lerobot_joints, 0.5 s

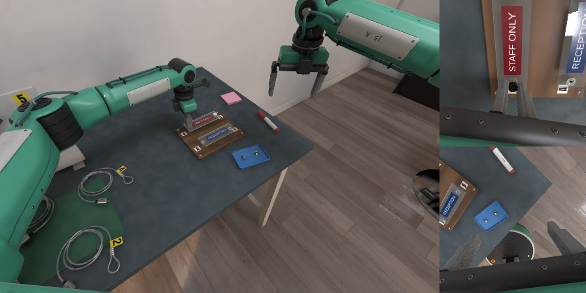R joints 99 30 -88 80 -83 98 -129, 675 -162 1050, 0 0 -100, 0 -100 0, 110. L joints 80 24 -85 64 81 -87 160, 740 174 855, 0 1 -100, -87 -50 0, 15. Torso joints 590. Camera 137 6 1381, 68 5 -73, 8 -100 0
{"right_j1.pos": 99.3, "right_j2.pos": 30.1, "right_j3.pos": -88.1, "right_j4.pos": 80.2, "right_j5.pos": -83.3, "right_j6.pos": 97.7, "right_j7.pos": -129.2, "right_grip.pos": 100, "left_j1.pos": 80.2, "left_j2.pos": 24.0, "left_j3.pos": -84.9, "left_j4.pos": 64.1, "left_j5.pos": 81.1, "left_j6.pos": -87.2, "left_j7.pos": 159.9, "left_grip.pos": 13, "t1.pos": 590.5}

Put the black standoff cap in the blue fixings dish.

{"right_j1.pos": 99.3, "right_j2.pos": 30.4, "right_j3.pos": -88.1, "right_j4.pos": 80.5, "right_j5.pos": -83.3, "right_j6.pos": 97.7, "right_j7.pos": -129.3, "right_grip.pos": 100, "left_j1.pos": 80.2, "left_j2.pos": 24.0, "left_j3.pos": -84.2, "left_j4.pos": 64.0, "left_j5.pos": 80.9, "left_j6.pos": -87.9, "left_j7.pos": 166.5, "left_grip.pos": 0, "t1.pos": 590.5}
